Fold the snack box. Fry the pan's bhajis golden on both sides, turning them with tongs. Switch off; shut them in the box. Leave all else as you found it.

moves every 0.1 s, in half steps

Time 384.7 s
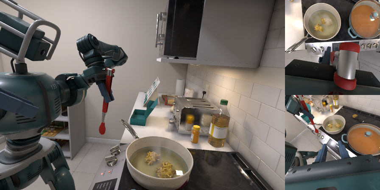C514 R450529313554561558573500432036e355528265 L473542379540591486467500406013e466501459

hold
hold
hold
hold
hold
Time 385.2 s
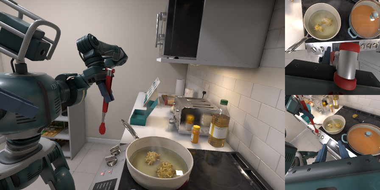C514 R450529313554561558573500432036e355528265 L473542379540591486467500406013e466501459

hold
hold
hold
hold
hold
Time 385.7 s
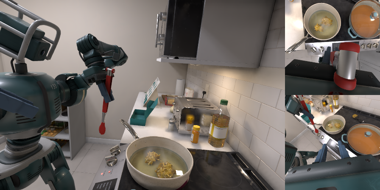C514 R450529313554561558573500432036e355528265 L473542379540591486467500406013e466501459

hold
hold
hold
hold
hold
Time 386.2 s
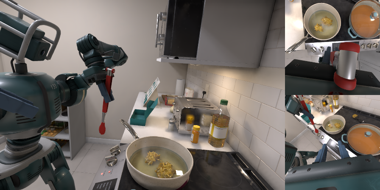C514 R450529313554561558573500432036e355528265 L473542379540591486467500406013e466501459

hold
hold
hold
hold
hold
